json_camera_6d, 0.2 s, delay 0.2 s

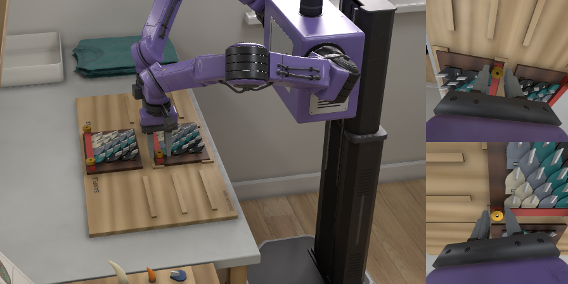R -181 -66 2059, 0 86 51, 38 47 -79, 34. L -143 24 1908, 0 86 51, -98 10 -18, 34. Base. Camera 1044, 0 -86 -51
{"right": {"position": [-0.181, -0.066, 2.059], "rotation": [0.924, -0.193, 0.330, 0.382, 0.471, -0.795], "gripper": 0.034}, "left": {"position": [-0.143, 0.024, 1.908], "rotation": [0.210, 0.497, -0.842, -0.978, 0.103, -0.183], "gripper": 0.034}, "base": [0.000, 0.000, 0.000]}

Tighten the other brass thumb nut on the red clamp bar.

{"right": {"position": [-0.181, -0.065, 2.059], "rotation": [0.250, -0.492, 0.834, 0.968, 0.128, -0.215], "gripper": 0.034}, "left": {"position": [-0.143, 0.025, 1.907], "rotation": [0.893, 0.230, -0.388, -0.451, 0.452, -0.770], "gripper": 0.034}, "base": [0.000, 0.000, 0.000]}
